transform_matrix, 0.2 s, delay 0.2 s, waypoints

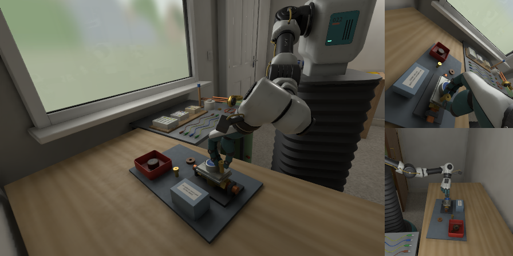R 541 -390 114, 0 -1 -100, -57 -82 0, 11, tips 14 33 124, 24 60 125, 6 60 126, -10 43 56, -22 42 50. Base. Camera 962 -325 412, -87 -30 -40, -29 95 -8
matrix: 0.821 -0.571 0.005 0.541 -0.571 -0.821 -0.005 -0.390 0.007 0.002 -1.000 0.114; gripper: 0.011; thumb: 0.014 0.033 0.124; index: 0.024 0.060 0.125; middle: 0.006 0.060 0.126; ring: -0.010 0.043 0.056; little: -0.022 0.042 0.050
base: 0.000 0.000 0.000

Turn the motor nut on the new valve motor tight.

matrix: 0.999 0.046 -0.001 0.539 0.046 -0.999 0.002 -0.389 -0.001 -0.002 -1.000 0.115; gripper: 0.022; thumb: 0.015 0.027 0.125; index: 0.024 0.065 0.125; middle: 0.006 0.066 0.126; ring: -0.010 0.042 0.060; little: -0.022 0.041 0.053
base: 0.000 0.001 0.000
